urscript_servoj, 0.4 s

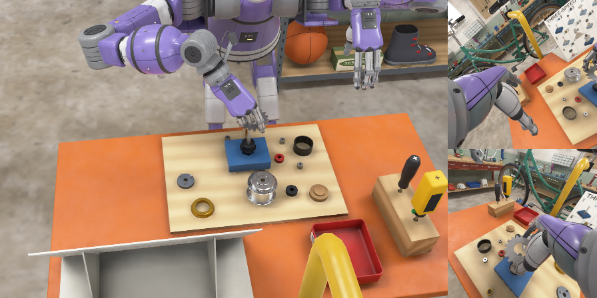R joints 124 51 -71 116 88 -66 49, 499 -57 170, -14 35 -93, 91 42 2, 46, tips 15 6 124, 15 88 125, 6 45 63, -10 43 56. L joints 153 51 -76 110 89 -100 59, 482 173 303, 0 0 -100, -100 0 0, 96, tips 15 12 123, 21 -106 124, 4 -106 125, -13 -107 122. Torso joints 326. Camera 1425 -242 1119, -66 8 -75, 10 99 2
servoj([2.1638, 0.8937, -1.2407, 2.0175, 1.5354, -1.1460, 0.8548]) # right
rq_move(133) # right
set_thumb([0.015, 0.006, 0.124]) # right
set_index([0.015, 0.088, 0.125]) # right
set_middle([0.006, 0.045, 0.063]) # right
set_ring([-0.010, 0.043, 0.056]) # right
servoj([2.6683, 0.8872, -1.3179, 1.9269, 1.5496, -1.7423, 1.0285]) # left
rq_move(0) # left
set_thumb([0.015, 0.012, 0.123]) # left
set_index([0.021, -0.106, 0.124]) # left
set_middle([0.004, -0.106, 0.125]) # left
set_ring([-0.013, -0.107, 0.122]) # left
set_torso([0.326])

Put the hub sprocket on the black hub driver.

servoj([2.0880, 0.9436, -1.3104, 2.0733, 1.4557, -1.0469, 0.8533]) # right
rq_move(174) # right
set_thumb([0.015, 0.016, 0.124]) # right
set_index([0.015, 0.078, 0.125]) # right
set_middle([0.007, 0.045, 0.063]) # right
servoj([2.6735, 0.8846, -1.3163, 1.9233, 1.5514, -1.7464, 1.0275]) # left
set_torso([0.324])
